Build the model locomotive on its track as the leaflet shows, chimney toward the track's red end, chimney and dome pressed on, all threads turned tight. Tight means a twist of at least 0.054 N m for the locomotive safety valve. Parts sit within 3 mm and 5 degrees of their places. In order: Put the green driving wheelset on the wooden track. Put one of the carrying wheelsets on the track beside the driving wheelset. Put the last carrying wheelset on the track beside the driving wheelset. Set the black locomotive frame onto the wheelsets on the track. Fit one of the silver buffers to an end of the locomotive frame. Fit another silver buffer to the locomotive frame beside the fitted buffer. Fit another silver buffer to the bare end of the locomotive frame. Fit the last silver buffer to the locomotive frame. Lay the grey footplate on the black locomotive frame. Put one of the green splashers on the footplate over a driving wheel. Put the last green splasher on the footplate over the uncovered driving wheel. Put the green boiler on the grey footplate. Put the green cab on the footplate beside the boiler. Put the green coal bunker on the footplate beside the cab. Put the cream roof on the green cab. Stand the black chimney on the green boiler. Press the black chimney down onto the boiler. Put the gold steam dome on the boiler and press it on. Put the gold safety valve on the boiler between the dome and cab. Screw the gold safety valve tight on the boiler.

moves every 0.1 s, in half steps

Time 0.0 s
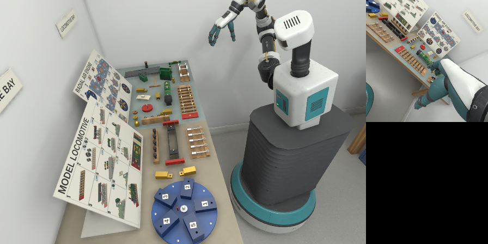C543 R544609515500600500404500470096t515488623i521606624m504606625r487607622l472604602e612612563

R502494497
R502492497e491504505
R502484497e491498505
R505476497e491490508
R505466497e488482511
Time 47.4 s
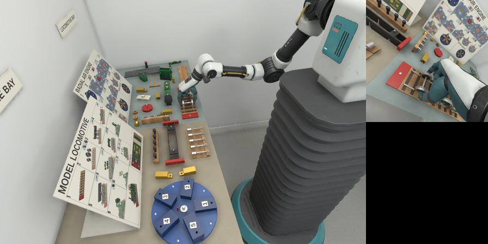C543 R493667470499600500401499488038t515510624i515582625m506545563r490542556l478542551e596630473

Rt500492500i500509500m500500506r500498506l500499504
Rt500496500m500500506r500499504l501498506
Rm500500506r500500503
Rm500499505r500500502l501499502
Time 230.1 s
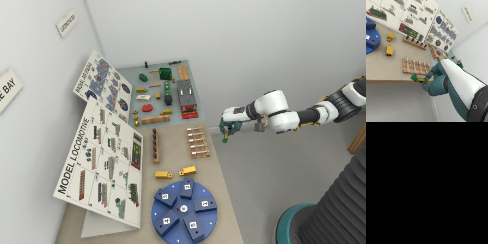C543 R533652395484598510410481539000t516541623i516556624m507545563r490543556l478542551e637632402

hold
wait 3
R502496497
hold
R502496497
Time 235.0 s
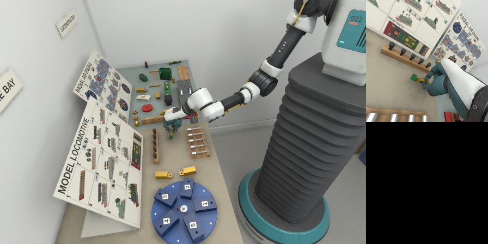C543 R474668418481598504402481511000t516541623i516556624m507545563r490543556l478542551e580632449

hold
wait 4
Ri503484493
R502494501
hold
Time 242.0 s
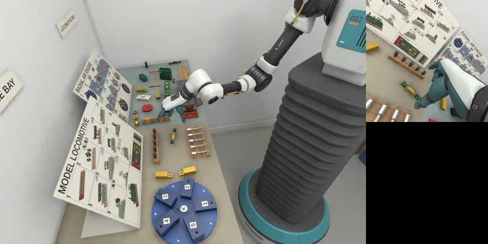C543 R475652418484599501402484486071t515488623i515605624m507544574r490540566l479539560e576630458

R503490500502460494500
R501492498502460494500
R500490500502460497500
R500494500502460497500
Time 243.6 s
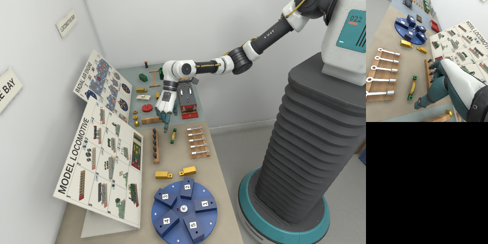C543 R476654418498600497469496405071t515488623i515605624m507544574r490540566l479539560e556615471

R503518500501476498500
R503530500501480498500
R503540500501482498500
R503542500501488498500
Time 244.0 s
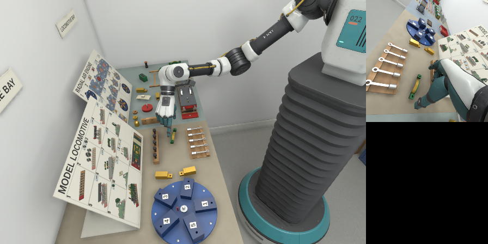C543 R476661418500600497484497401071t515488623i515605624m507544574r490540566l479539560e553613466

R501534498
R503518500
hold
hold
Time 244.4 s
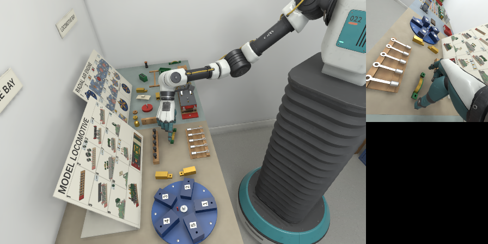C543 R476666418500600498486498401071t515488623i515605624m507544574r490540566l479539560e553613463

hold
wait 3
R503496500500498500500
hold
hold
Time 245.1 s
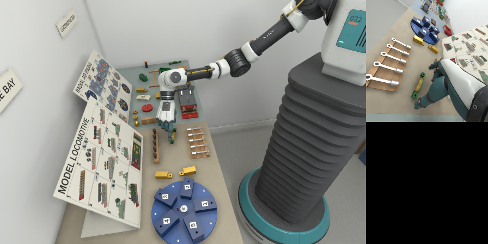C543 R476666418500600498487498401071t515488623i515605624m507544574r490540566l479539560e553613463

hold
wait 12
R504516498
R504534498
R504540498
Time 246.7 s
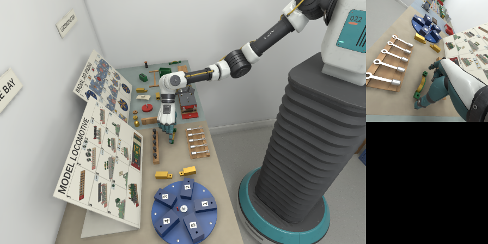C543 R476671418500600498487498401071t515488623i515605624m507544574r490540566l479539560e553614462

R504530498
R504516498502500501500
R503504500
hold
hold
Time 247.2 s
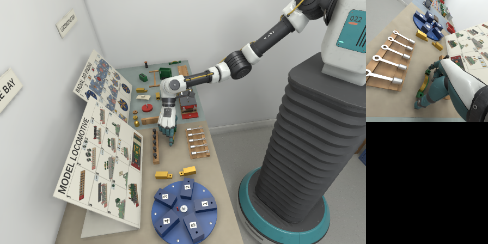C543 R476674418500600498487498401071t515488623i515605624m507544574r490540566l479539560e553614460

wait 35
Rt500510502i500489502
hold
Rt500509501
Rt500501500i500499500
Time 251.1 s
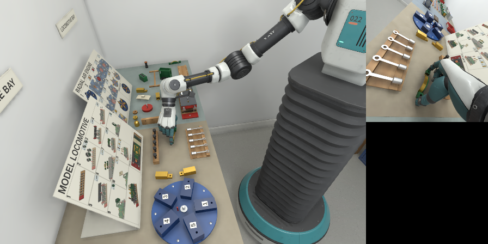C543 R476674418500600498487498401061t515494624i515597625m507544574r490540566l479539560e553614460

Rt500508501i500492501m500500499r500500499l500500499
Rt500515503i500485502m500500497r500500497l501500497
Rt501520503i501481502
Rm500500497r500500497
Rt500520501i501482501m500500497r500500497l501500497
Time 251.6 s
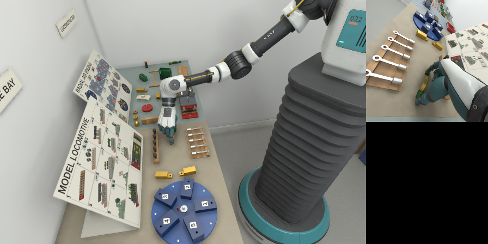C543 R476674418500600499487498401059t515496625i515595626m507544571r490540562l479539557e553614460

Ri501481501m500500497
Rm500500497r500500497
Rm500500497r500500497l500500498
hold
Rt501520502m500500497r499501498l500501498
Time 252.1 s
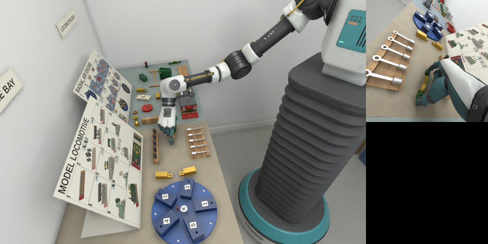C543 R476674418500600498487498401059t515495624i515595626m507544566r491540558l479539553e553614460

hold
hold
R504496498i500482501m500501498r500501499l500501499
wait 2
Rr500501499l500501499
hold
R504494501
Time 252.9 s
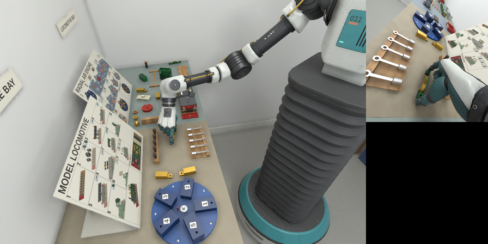C543 R476674417500600498487498401059t515495624i515595626m507545563r490542556l478542551e553614460

R504480501
R503464500
R503456500
R503458500
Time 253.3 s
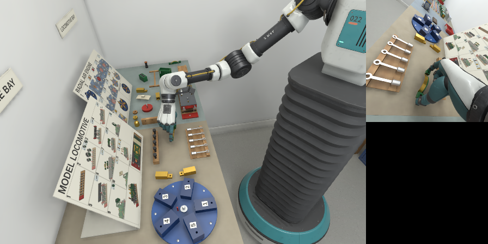C543 R476668418500600499487498401059t515496624i515595626m507545563r490542556l478542551e553614462

R503450500
R501440498500498500500
R501444498500496500500
R501454498500496500500
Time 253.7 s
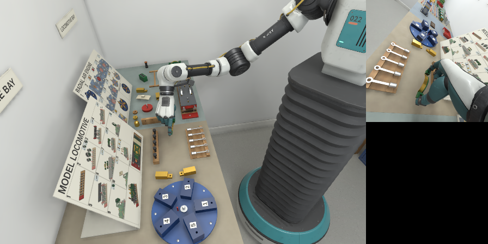C543 R476659417500600498488498401059t515496624i515595626m507545563r490542556l478542551e552613465

R500456497500494500500
R498454496500492500500
R498462496500490500500
R497474495500488500500
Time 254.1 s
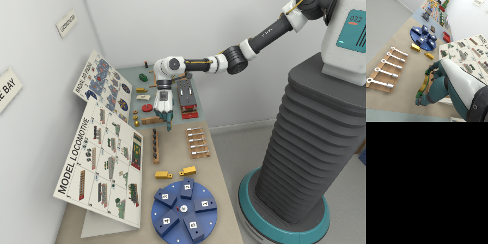C543 R475651417500600498494498400059t515496624i515595626m507545563r490542556l478542551e550610464

R495486496500486500500
R495494493500484500500
R497496495500486500500
R498496496500488500500
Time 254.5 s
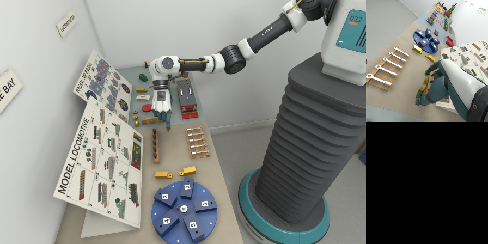C543 R473651416500600498504498400059t515496624i515595626m507545563r490542556l478542551e546607460

hold
R504496498
hold
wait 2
B499499500
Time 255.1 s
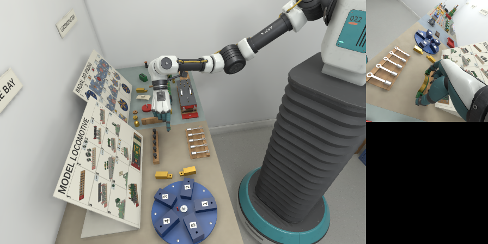C543 R473651416500600498506498400059t515496624i515595626m507545563r490542556l478542551e546606458

B496496500
B491492500
B486488500
B482484500
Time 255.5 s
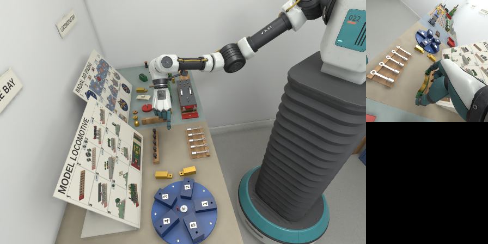C543 R474651419500600499506499400059t515496624i515595626m507545563r490542556l478542551e547606463

B478480500
B475477500
B472475499
B470473499
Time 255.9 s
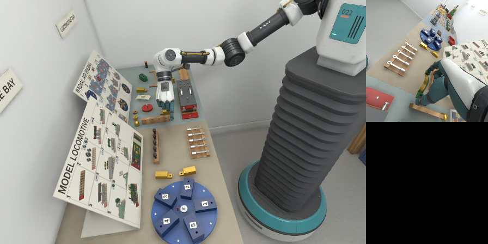C543 R476651434500600498506498400059t515496624i515595626m507545563r490542556l478542551e549606477

B468471500
B467469500
B466469500
B466469500
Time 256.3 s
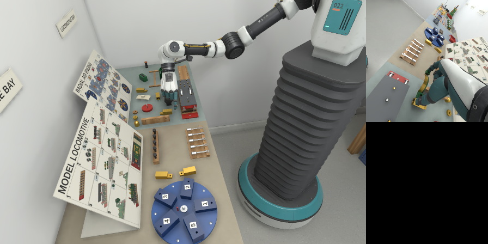C543 R480651453500600498506498400059t515496624i515595626m507545563r490542556l478542551e552606496

B467471500
B469472499
B471473499
B473475500
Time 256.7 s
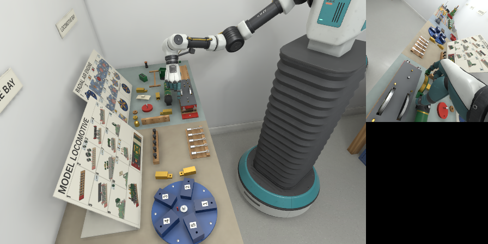C543 R483651472500600498506498400059t515496624i515595626m507545563r490542556l478542551e556606514

B476479500
B480482500
B484486500
Rt499520502i501482501r499501499 B489490500
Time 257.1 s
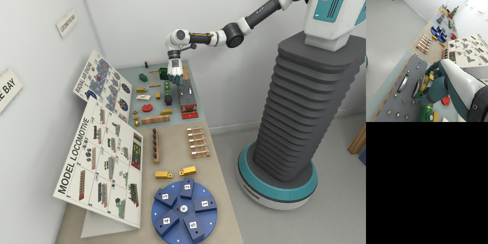C543 R485650484500600498506498400059t515496624i515595626m507545563r490542556l478542551e558606526

B493493500
hold
hold
hold
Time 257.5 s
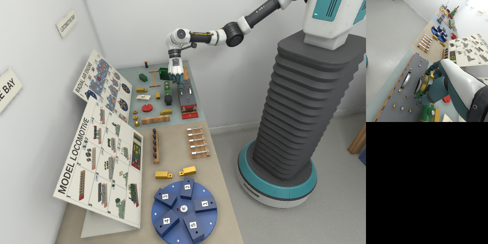C543 R486651486500600498506498400059t514496625i515595625m507545563r489543556l478542551e558606529

hold
Rt502519501
hold
hold
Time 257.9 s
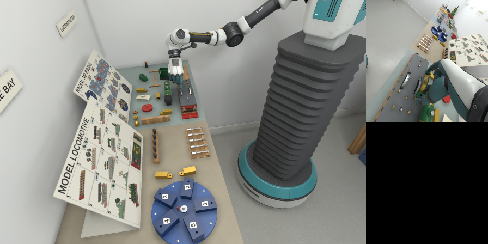C543 R486651486500600498506498400059t515496624i515595625m507545563r489543556l478542551e558606529

hold
hold
R503496500
R502504501500496500500
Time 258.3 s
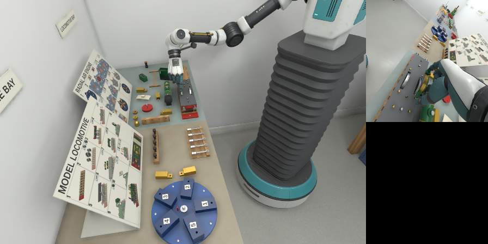C543 R486651486500600498506498400059t515496624i515595625m507545563r489543556l478542551e558606529

R499512502500492500500
R499514502500490500500
R502510501499492502500
R502504501
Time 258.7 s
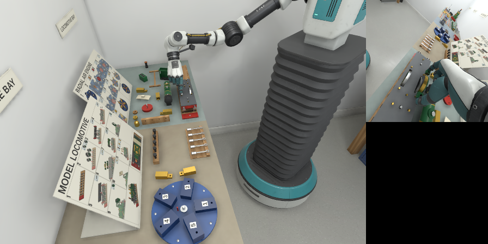C543 R485654486500600498512498401059t515496624i515595625m507545563r489543556l478542551e557604526

hold
hold
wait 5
R506498499
R506502499501498498500
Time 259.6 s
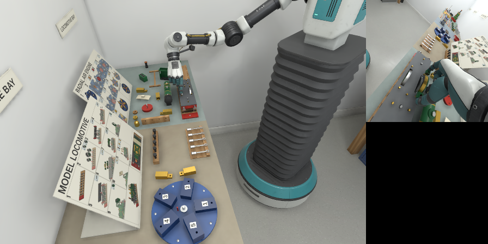C543 R485654486500600498512498401059t515496624i515595625m507545563r489543556l478542551e557604526

R503506500
R503506500
R503506500
R504506498
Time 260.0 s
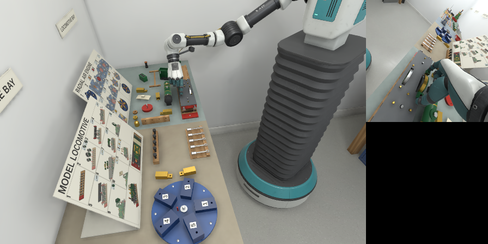C543 R485657487501600498513498401059t515496624i515595625m507545563r489543556l478542551e556603525

R504506498
R504504498
R504504501
R503502500
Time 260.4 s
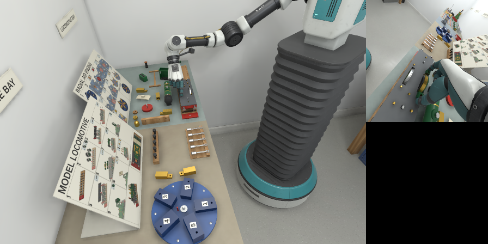C543 R485659486501600498513498401059t515496624i515595625m507545563r489543556l478542551e556603524

R504504501
hold
hold
R503496500
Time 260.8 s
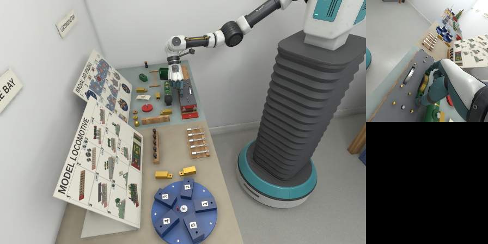C543 R485659486501600498513498401059t515496624i515595625m507545563r489543556l478542551e556603523

Rt500520502
hold
hold
hold
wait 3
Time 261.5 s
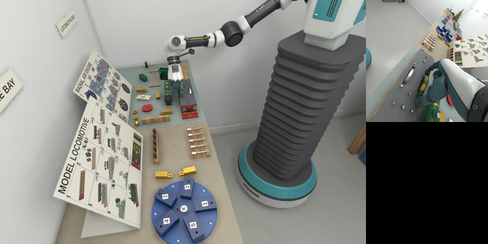C543 R485659486501600498513498401059t515496624i515595625m507545563r489543556l478542551e556603523

hold
hold
hold
hold
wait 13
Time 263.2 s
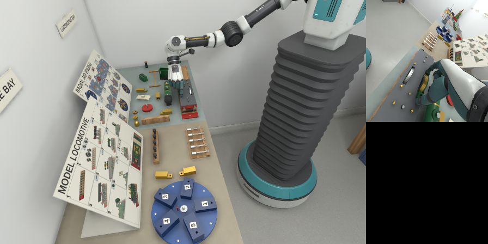C543 R485659486501600498513498401059t515496624i515595625m507545563r489543556l478542551e556603523

hold
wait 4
Rt498520501i501482501
hold
hold
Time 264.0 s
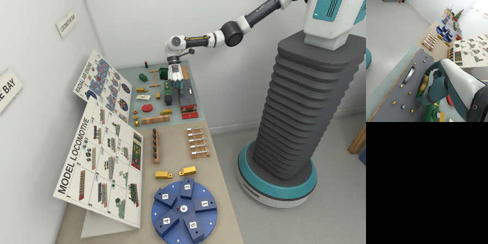C543 R485659486501600498513498401059t515496624i515595625m507545563r489543556l478542551e556603523

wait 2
Rt500519502
hold
Rt500511501i500490501
Rt500501500i500499500
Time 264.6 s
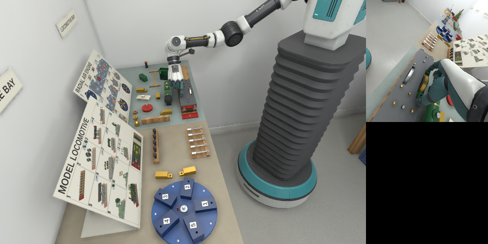C543 R485659486501600498513498401059t515496624i515595625m507545563r489543556l478542551e556603523

Rt500498500i500502500
Rt500496500i500504500
Rt500493499i500509499m500499502r500499502l500499501
Rt500493498i500508498m500499506r500498504l500498504
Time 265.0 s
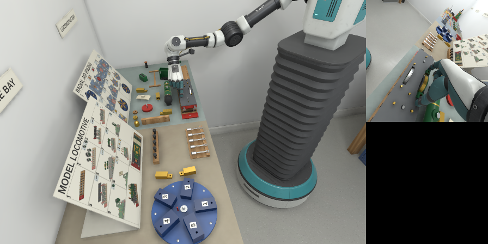C543 R485659486501600498513498401067t515491624i515601625m507545563r490543556l478542551e556603523

Rt500494498i500505499r500498507l501497504
Rt500498500m500500506l501499505
Rm500500506
Rt500502501r500500502l500500503
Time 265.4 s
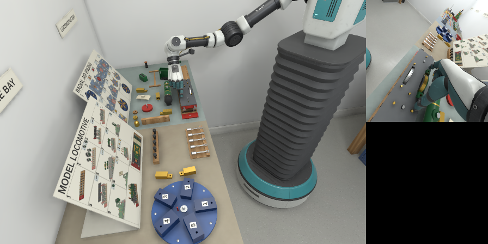C543 R485659486501600498513498401074t515486622i515606624m507544571r490541562l478540556e556603523

Rr500500502l501499502
Rr500500502l500500502
Rr500500502
Rm500500501l500500501
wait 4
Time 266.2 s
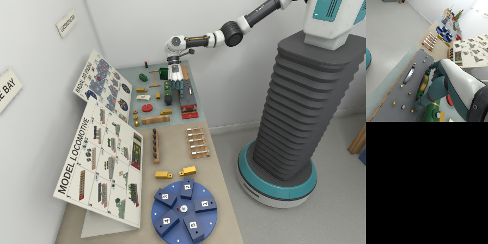C543 R485659486501600498513498401072t515488623i515606624m507544574r490541565l478539559e556603523

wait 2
R506484499
R506464499
R504452501
R503454502
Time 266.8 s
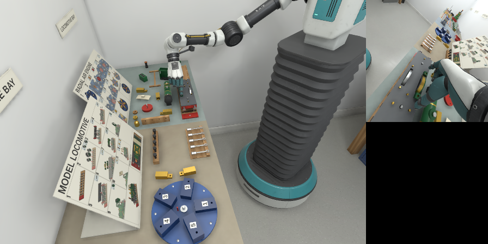C543 R485654486501600498513498401072t515488623i515606624m507544574r490541565l478539559e556604525

R503462510501504498500
R500470526504512498500
R499478540506518499500
R498486550507524498500
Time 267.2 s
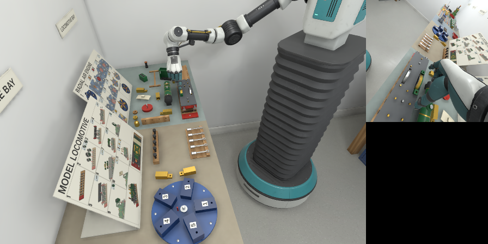C543 R484649491501600501506500400072t515488623i515606624m507544574r490541565l478539559e557604530

R497490552507524498500
R498494547507522498500
R498496544508520499500
R497496552508524499500
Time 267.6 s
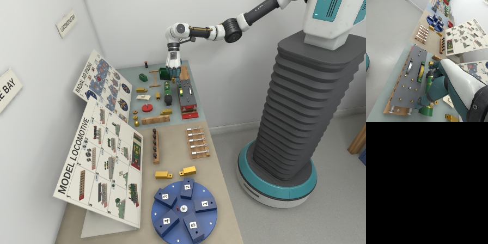C543 R483648501503600505490506401072t515488623i515606624m507544574r490541565l478539559e559604539

R497496564510528497500
R496496576511534499500
R495498586511536499500
R494498590513538500500
